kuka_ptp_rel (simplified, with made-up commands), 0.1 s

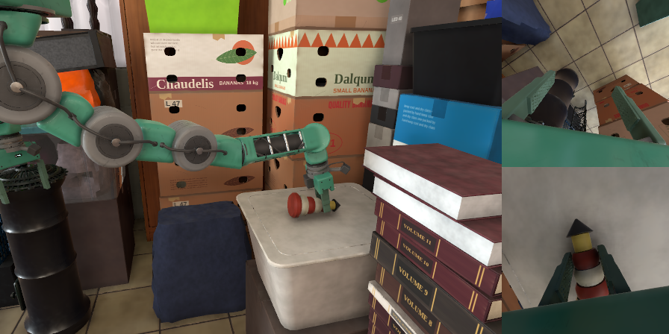R joints 55 51 11 28 154 88 -3, 416 -835 666, 16 -23 -96, -97 -21 -11, 41. L joints -25 -50 87 76 63 -145 147, 327 58 743, 0 -9 -100, -89 46 -4, 104. Torso joints 175. Base. Camera -527 -631 1119, 95 3 -32, 3 -100 0

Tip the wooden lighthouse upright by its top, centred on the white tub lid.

R: PTP_REL {A1 -0.31, A2 -0.94, A3 1.59, A4 0.76, A5 -1.68, A6 2.28, A7 -0.65}
R: GRIP(40.0)
L: PTP_REL {A1 0.01, A2 -0.09, A3 0.00, A4 0.08, A5 0.01, A6 -0.01, A7 0.00}
